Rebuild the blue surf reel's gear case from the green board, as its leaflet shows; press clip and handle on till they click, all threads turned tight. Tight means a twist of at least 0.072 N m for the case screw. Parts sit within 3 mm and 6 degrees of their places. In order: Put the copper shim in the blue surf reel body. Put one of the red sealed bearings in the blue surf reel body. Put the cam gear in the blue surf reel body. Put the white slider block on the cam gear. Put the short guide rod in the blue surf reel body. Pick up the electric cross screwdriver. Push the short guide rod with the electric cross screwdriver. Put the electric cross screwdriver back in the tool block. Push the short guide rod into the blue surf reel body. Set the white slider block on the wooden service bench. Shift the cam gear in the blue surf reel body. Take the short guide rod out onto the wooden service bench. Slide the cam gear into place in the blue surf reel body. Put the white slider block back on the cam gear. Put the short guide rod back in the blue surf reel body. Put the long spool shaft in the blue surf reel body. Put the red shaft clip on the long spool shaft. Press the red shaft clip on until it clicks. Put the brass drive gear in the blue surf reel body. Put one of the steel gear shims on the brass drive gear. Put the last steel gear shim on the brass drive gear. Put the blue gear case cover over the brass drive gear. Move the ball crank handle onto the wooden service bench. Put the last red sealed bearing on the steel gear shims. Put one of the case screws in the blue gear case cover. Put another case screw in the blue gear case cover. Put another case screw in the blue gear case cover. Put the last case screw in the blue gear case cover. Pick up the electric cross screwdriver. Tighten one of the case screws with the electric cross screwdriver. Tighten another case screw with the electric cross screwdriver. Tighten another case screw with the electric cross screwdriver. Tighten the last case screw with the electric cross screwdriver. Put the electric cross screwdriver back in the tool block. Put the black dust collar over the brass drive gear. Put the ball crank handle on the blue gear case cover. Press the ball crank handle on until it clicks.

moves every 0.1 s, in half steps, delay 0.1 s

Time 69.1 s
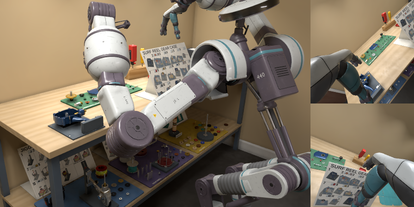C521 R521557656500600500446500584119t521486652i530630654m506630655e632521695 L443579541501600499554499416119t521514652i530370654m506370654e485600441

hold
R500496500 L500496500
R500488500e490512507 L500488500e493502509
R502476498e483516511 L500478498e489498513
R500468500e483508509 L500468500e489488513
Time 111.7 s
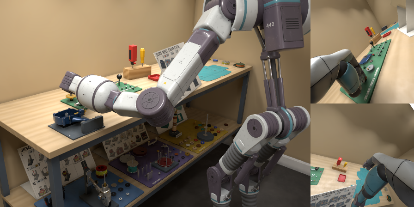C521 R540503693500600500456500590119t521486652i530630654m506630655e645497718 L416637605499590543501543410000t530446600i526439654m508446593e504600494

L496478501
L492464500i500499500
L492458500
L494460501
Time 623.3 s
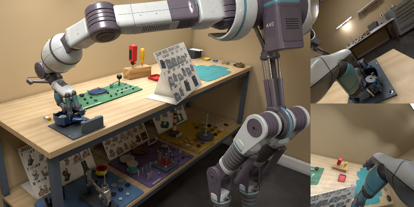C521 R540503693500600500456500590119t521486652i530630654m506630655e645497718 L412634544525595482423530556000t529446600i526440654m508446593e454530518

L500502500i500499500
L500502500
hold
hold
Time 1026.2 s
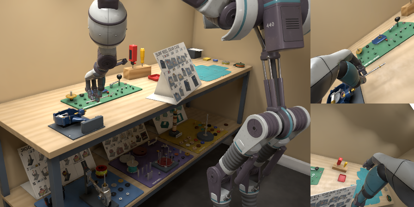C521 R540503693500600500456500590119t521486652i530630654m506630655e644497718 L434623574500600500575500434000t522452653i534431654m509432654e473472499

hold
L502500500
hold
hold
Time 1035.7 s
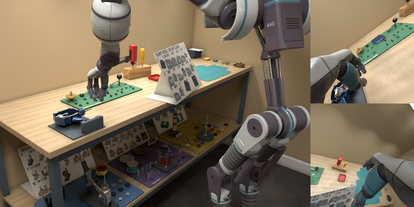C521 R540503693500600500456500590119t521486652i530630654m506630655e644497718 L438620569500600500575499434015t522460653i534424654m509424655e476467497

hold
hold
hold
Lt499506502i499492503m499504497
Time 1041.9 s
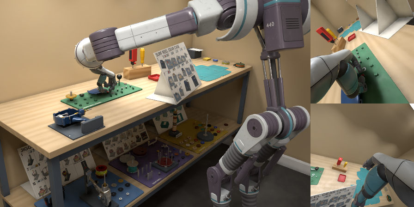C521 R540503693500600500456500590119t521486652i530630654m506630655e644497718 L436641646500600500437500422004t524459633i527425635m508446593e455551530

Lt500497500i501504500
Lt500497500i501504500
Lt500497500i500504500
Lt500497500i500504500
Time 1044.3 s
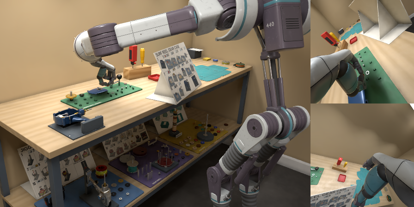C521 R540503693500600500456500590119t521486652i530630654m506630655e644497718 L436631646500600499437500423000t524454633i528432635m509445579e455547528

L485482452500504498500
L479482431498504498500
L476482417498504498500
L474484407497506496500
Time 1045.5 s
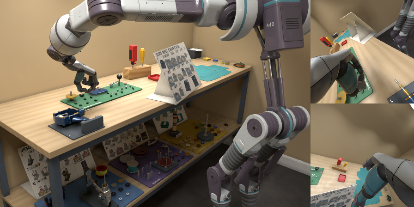C521 R540503693500600500456500590119t521486652i530630654m506630655e644497718 L419623589503600496429500429000t524454633i528432636m509445579e459514505

L470500398497504496500
L470502398495506497500
L471504400496506499500e506490489
L471504400496504499500
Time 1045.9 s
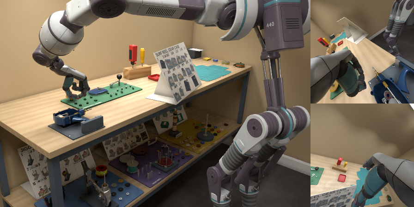C521 R540503693500600500456500590119t521486652i530630654m506630655e644497718 L413623567505600495427500432000t524454633i528432636m509445579e461506503

L471504400498506498500
L474506407496506499500
L477508423496504499500
L483512442496504499500
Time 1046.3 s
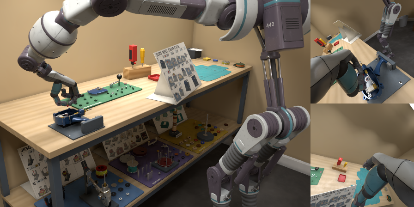C521 R540503693499600500456500590119t521486652i530630654m506630655e644497718 L407624546506600493424500435000t524454633i528432636m509445579e462505501

L488512460498504498500
L494510477
L496506491
L500504500498502500500
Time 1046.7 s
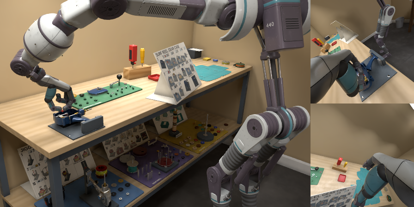C521 R540503693500600500456500590119t521486652i530630654m506630655e644497718 L404626538507599492423500436000t524454633i528432636m509445579e461507502

hold
hold
hold
hold
L500512502500498500500
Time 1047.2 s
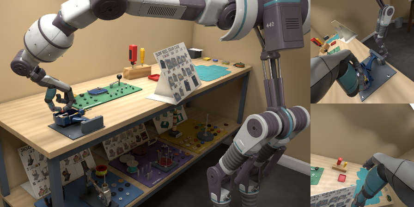C521 R540503693500600500456500590119t521486652i530630654m506630655e644497718 L405627538506599492423500437000t524454633i528432636m509445579e461507502

L499524504
L499526504
L498518502
L500512500
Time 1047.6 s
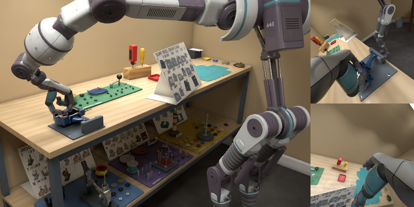C521 R540503693500600500456500590119t521486652i530630654m506630655e644497718 L404630539507599492423500436000t524454633i528432636m509445579e460510503

L502508500
hold
hold
hold
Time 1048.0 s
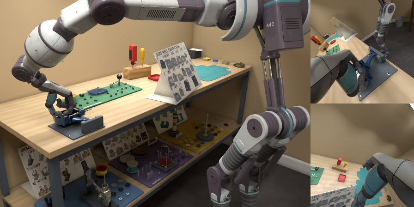C521 R540503693500600500456500590119t521486652i530630654m506630655e644497718 L404632539506599492423500436000t524454633i528432636m509445579e460511503

Lt500498499i500503498
Lt500499500i500501500
Lt500501500i500499500
hold
Lt500502500i500498500
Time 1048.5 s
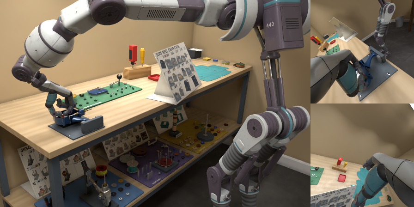C521 R540503693500600500456500590119t521486652i530630654m506630655e644497718 L404632539506599492423500436000t524455633i528432636m509445579e460511503

Lt500504500i499495500m500501505
Li499494500m500502509
Lt500502500m500502509
Lm500500508
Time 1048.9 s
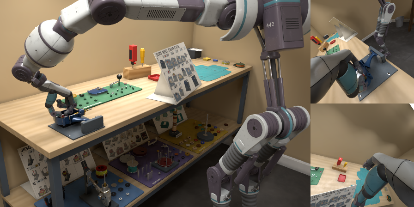C521 R540503693500600500456500590119t521486652i530630654m506630655e644497718 L404632539506599492423500436001t524458633i527427635m509446583e460511503

Lm500499506
L500496500
L500490500
L500482500
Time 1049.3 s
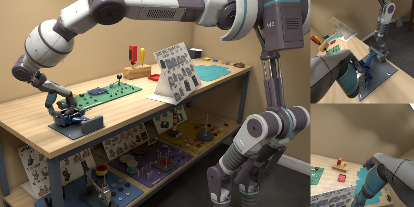C521 R540503693500600500456500590119t521486652i530630654m506630655e644497718 L404632539506599492423500436003t524459633i527425636m509446592e460511503

L500472500
L500460500
L500448500
L500456500
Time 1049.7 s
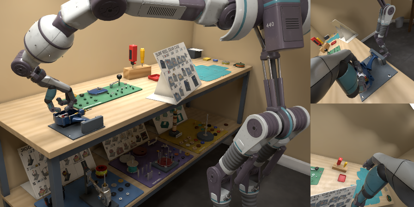C521 R540503693500600500456500590119t521486652i530630654m506630655e644497718 L404626539506599492423499436003t524459633i527425636m509446592e461507502

L500476500
L500494500
L498500500
hold
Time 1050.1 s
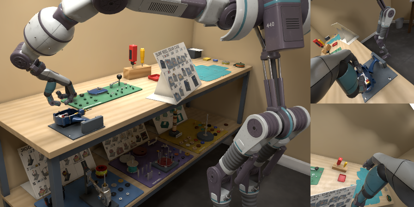C521 R540503693500600500456500590119t521486652i530630654m506630655e644497718 L405620539506599492423499436003t524459633i527425636m509446592e462502501

hold
hold
Lt505498501i499496502m500500502
Lt530485502i497475510m499497521
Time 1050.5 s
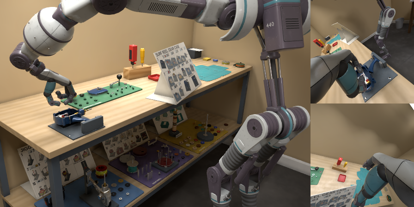C521 R540503693500600500456500590119t521486652i530630654m506630655e644497718 L404620539506599492423500436003t524459633i527425636m509446593e462503501

Lt551465493i500436507m497467554
Lt554446477i509412487m495404554
Lt530436462m499370511
Lt500443460i510465481
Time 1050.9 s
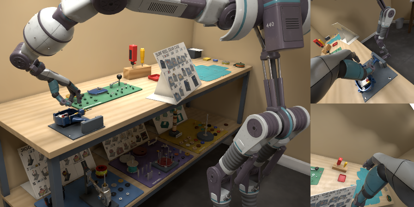C521 R540503693500600500456500590119t521486652i530630654m506630655e644497718 L404620539506599492423500436031t582419624i529348639m504387656e462503501

Lt490465473i506488490
Lt495487488i502500500m501491492
Lt498507506i493526520m499526518
Lt493527516i489566534m499585524
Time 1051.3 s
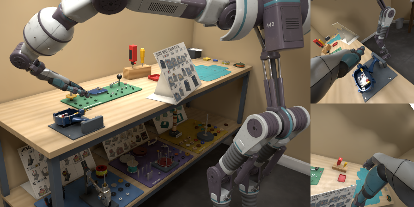C521 R540503693500600500456500590119t521486652i530630654m506630655e644497718 L404620539506599492423500436033t579375590i536330626m506314629e462503501

Lt477544518i490596526m501622485
Lt462554505i496583510m503601450
Lt462546494i500548498m503550446
Lt474530495i501517497m501511473
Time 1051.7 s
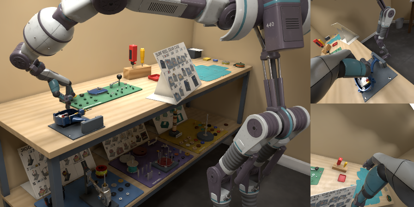C521 R540503693500600500456500590119t521486652i530630654m506630655e644497718 L404620539506599492423500436000t550423607i525427657m507441613e462503501

Lt489512495i500503499m501503491
Lt496502497i500503499m500500494
Lt498502498i500502499m500500495
L502498498t497502497i501505499
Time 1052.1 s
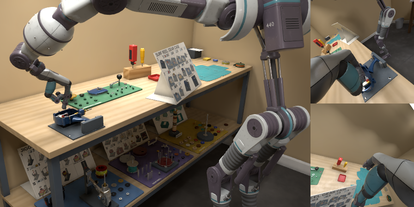C521 R540503693500600500456500590119t521486652i530630654m506630655e644497718 L404620539506599492423500436000t532444602i525436655m508446594e462503501

L501496496i501506499
L501496496502500500500i501504499
L502496498502500502500
L502498498
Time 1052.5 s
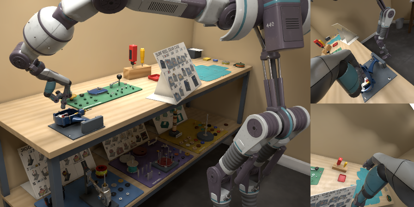C521 R540503693500600500456500590119t521486652i530630654m506630655e644497718 L405619538506600492423500436000t530446600i526440654m508446593e462502501

L501498496502500502500
L501500496502498502500
L502500498502498502500
L500500500502500502500
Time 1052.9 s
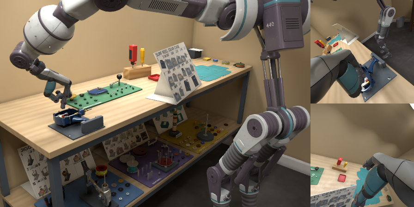C521 R540503693500600500456500590119t521486652i530630654m506630655e644497718 L405619538505600494424500435000t530446600i526441654m508446593e463500500

L500500498502500502500
L500500498502500502500
L500502498502500502500
L500502500502500502500
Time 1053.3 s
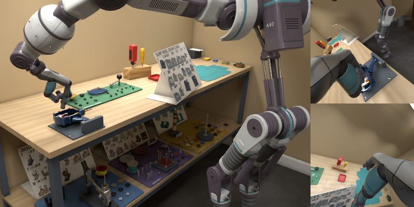C521 R540503693500600500456500590119t521486652i530630654m506630655e644497718 L405619538504600496424500436000t530446600i526441654m508446593e463499499

L500502500502498502500
L500502500502498502500
L500504500502500502500
L498504500503500504500
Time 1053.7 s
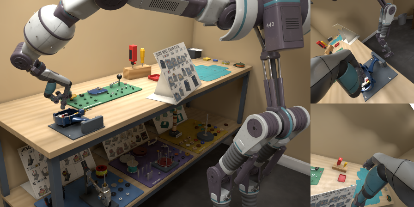C521 R540503693500600500456500590119t521486652i530630654m506630655e644497718 L405620538503600497424500435000t530446600i526441654m508446593e464499499

L498504502
L498502502502500502500
L498504502
L498504502502500502500
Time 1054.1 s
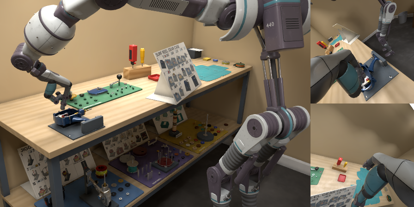C521 R540503693500600500456500590119t521486652i530630654m506630655e644497718 L404620538501600499424500435000t530446600i526441654m508446593e464499499

L499504504
L498502502
L500502500
hold
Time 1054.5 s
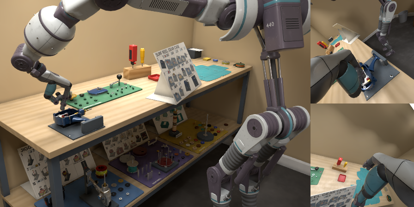C521 R540503693500600500456500590119t521486652i530630654m506630655e644497718 L404621539500600500424500435000t530446600i526441654m508446593e464499499

hold
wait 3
L500514500
L500528500
L500528500
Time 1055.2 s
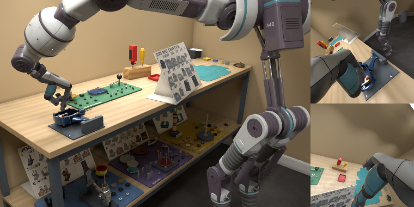C521 R540503693500600500456500590119t521486652i530630654m506630655e644497718 L404623539500600500424500435000t530446600i526441654m508446593e463500499

L500520500
L500516500500498502500
L500518500
L500516500
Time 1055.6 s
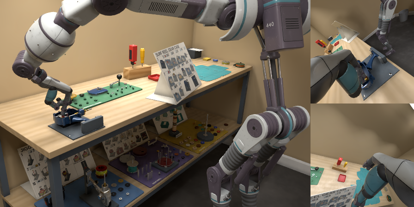C521 R540503693500600500456500590119t521486652i530630654m506630655e644497718 L404628539500600500425500434000t530446600i526441654m508446593e463503500

L500518500
L500518500i499499500
hold
Li499497501
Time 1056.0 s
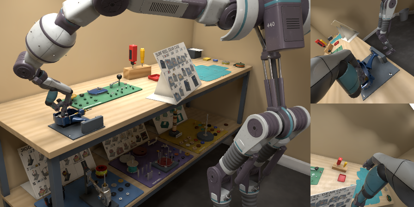C521 R541503693499600500456500590119t521486652i530630654m506630655e644497718 L404629539500600500425500434000t529447600i526442653m508446593e462504500

hold
hold
L500512500i499497501
L500508502
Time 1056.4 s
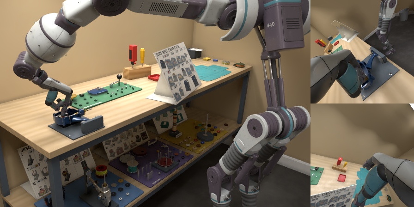C521 R541503693499600500456500590119t521486652i530630654m506630655e644497718 L404628539500600500425500434000t529446600i526442653m508446593e462504500

L501506504i499496501
L503506506
L503504504
L503500504i499495501
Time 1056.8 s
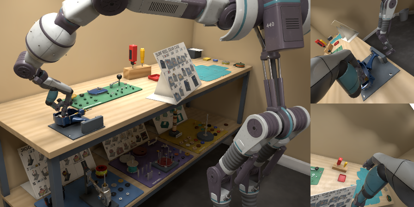C521 R540503693500600500456500590119t521486652i530630654m506630655e644497718 L405628539500600500425500434000t529446600i526442653m508446593e462503500

L500492502
L500482502i499495502
L500474500i499496501
L500468500i500501500
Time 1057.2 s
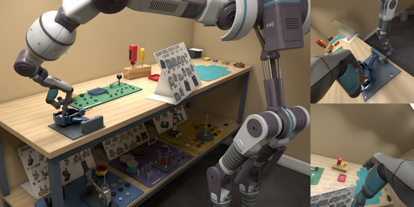C521 R540503693500600500456500590119t521486652i530630654m506630655e644497718 L405626540500600500425500434000t529446600i525438654m508446593e463502500

L500470500e506488491
L500478500
L500488500
hold
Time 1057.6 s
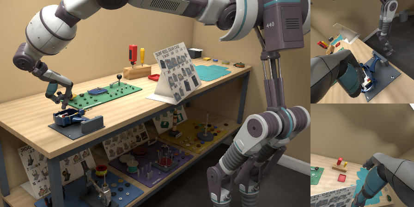C521 R540503693500600500456500590119t521486652i530630654m506630655e644497718 L405620540500600500425500434000t530446600i526440654m508446593e464498498

L500500500
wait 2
Lt500499502i499497501
Lt499501519i497480505
Lt496521545i497462505
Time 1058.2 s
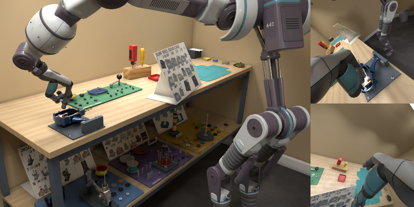C521 R540503693500600500456500590119t521486652i530630654m506630655e644497718 L405620540500600500425500434000t530445601i525438654m508446593e465498498

Lt491555550i496441499
Lt494563534i499453497
hold
Lt500522499i500486496
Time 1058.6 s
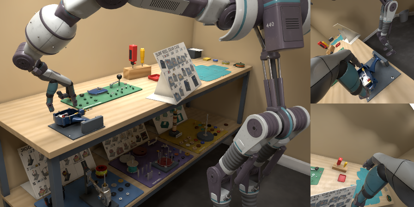C521 R540503693500600500456500590119t521486652i530630654m506630655e644497718 L405620540500600500425500434066t522499654i522380656m508446593e464498498

Lt500509498
Lt499505499
hold
hold
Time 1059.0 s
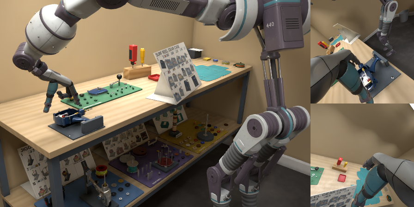C521 R540503693500600500456500590119t521486652i530630654m506630655e644497718 L405620540500600500425500434085t522513652i522371653m508446593e465498498

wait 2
L499496504t500497501i500509502
L498492511t500494502i500513502
L496488521t500491501i500514501
L496488531t500489501i500512500
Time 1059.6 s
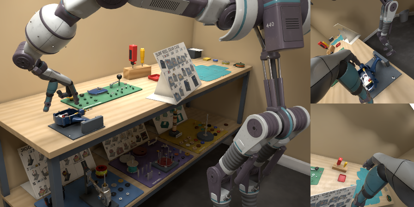C521 R540503693500600500456500590119t521486652i530630654m506630655e644497718 L405619541500600500425500434077t521510653i522381655m508446593e464498498

L493490546t500489500i500510500
L491492559t500490500i500510500
L487494570t500490500i500511500
L486496578t500489500i500511500
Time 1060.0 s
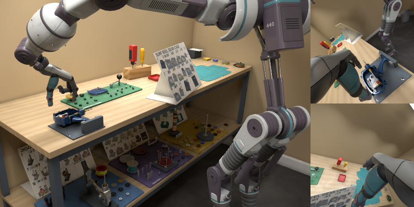C521 R540503693500600500456500590119t521486652i530630654m506630655e644497718 L403617550500600500425500434058t522498654i522393655m508446593e463500500

L486496584t500490500i500511500
L485498590t500490500i501511500
L483500593t500490500i501511500
L485502592t500490500i501512500
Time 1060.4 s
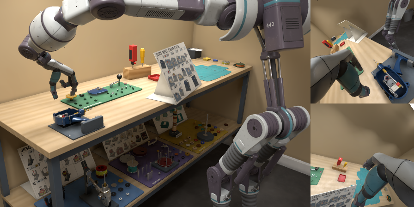C521 R540503693500600500456500590119t521486652i530630654m506630655e644497718 L400616568500600500425500434040t522486654i522406655m508446593e460510504

L483504593t500490499i501511500
L484504595t500490500i501510500
L483506593t500490500i500505500
L484508589t500490500i500504500e487568560
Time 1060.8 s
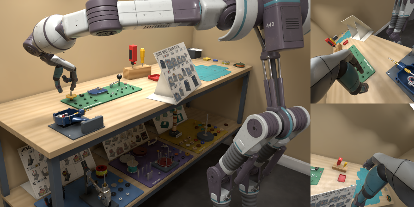C521 R540503693500600500456500590119t521486652i530630654m506630655e644497718 L396616589500600500424500435021t521474653i523420655m508446593e456527512

L487510582t500489500e489556561
L490510573t500498499i501504499m500500499e491548559
L492514563t500501500i500501500m501500500e492542556
L490514555t500499500i500499500m501500500e494532552
